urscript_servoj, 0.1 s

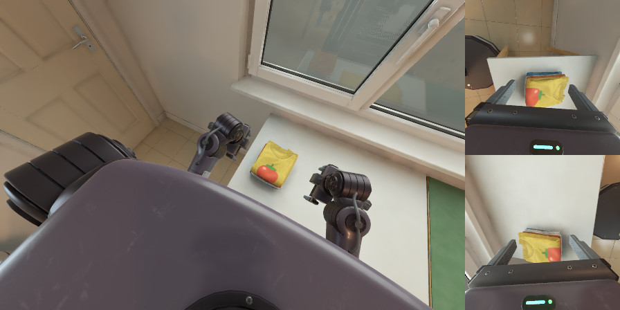R joints -14 7 -14 129 -1 -92 -71, 414 -148 241, 35 5 -94, -94 5 -34, 110. L joints -15 -5 -3 127 -15 -93 -78, 422 167 242, 34 -8 -94, 94 -4 34, 110. Torso joints 870. Base. Camera 109 32 802, 41 23 -88, 49 -87 0
servoj([-0.2528, 0.1208, -0.2510, 2.2432, -0.0187, -1.6129, -1.2311]) # right
rq_move(0) # right
servoj([-0.2578, -0.0824, -0.0459, 2.2246, -0.2589, -1.6257, -1.3649]) # left
rq_move(0) # left
set_torso([0.870])
set_base([0.000, 0.000, 0.0000])

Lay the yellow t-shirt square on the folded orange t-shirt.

halt
